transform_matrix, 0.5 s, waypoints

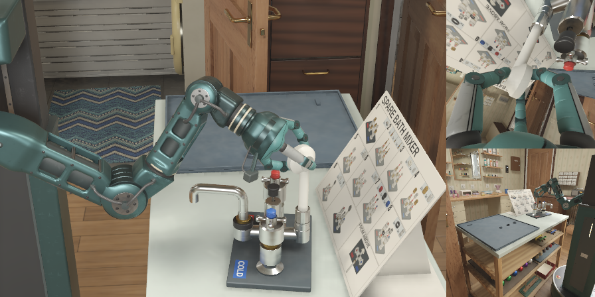R 46 636 226, -27 71 -65, -91 -40 -6, 32, tips 0 -29 153, 19 11 150, -20 11 151. Base. Camera 1314 412 956, -87 5 -48, 6 100 -1
matrix: 0.304 -0.913 -0.271 0.046 -0.582 -0.403 0.706 0.636 -0.754 -0.057 -0.655 0.226; gripper: 0.032; thumb: 0.000 -0.029 0.153; index: 0.019 0.011 0.150; middle: -0.020 0.011 0.151
base: 0.000 0.000 0.000

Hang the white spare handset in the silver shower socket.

matrix: 0.495 -0.708 -0.505 0.051 -0.438 -0.705 0.559 0.631 -0.751 -0.056 -0.658 0.226; gripper: 0.018; thumb: 0.000 -0.018 0.149; index: 0.017 0.006 0.150; middle: -0.017 0.005 0.150
